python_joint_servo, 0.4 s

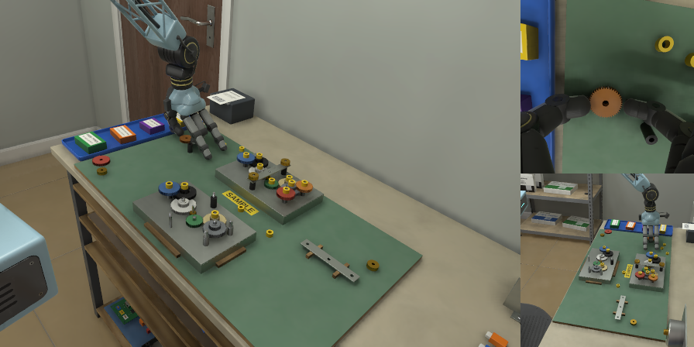R joints -38 67 -25 74 32 39 100, 828 327 20, 11 0 -99, -10 -100 -1, 39, tips 0 -33 158, 30 125 156, 0 30 160, -30 125 157. Torso joints 556. Camera 47 -420 596, 72 44 -54, 57 -82 10
arm.servo_j([-0.668, 1.175, -0.433, 1.295, 0.563, 0.682, 1.742])
arm.gripper.move(0.039)
arm.move_thumb(0.000, -0.033, 0.158)
arm.move_index(0.030, 0.125, 0.156)
arm.move_middle(0.000, 0.030, 0.160)
arm.move_ring(-0.030, 0.125, 0.157)
torso.move(0.556)

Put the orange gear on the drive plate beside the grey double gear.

arm.servo_j([-0.668, 1.175, -0.433, 1.296, 0.563, 0.680, 1.741])
arm.gripper.move(0.030)
arm.move_thumb(0.000, -0.027, 0.158)
arm.move_middle(0.000, 0.025, 0.160)
arm.move_ring(-0.030, 0.124, 0.157)
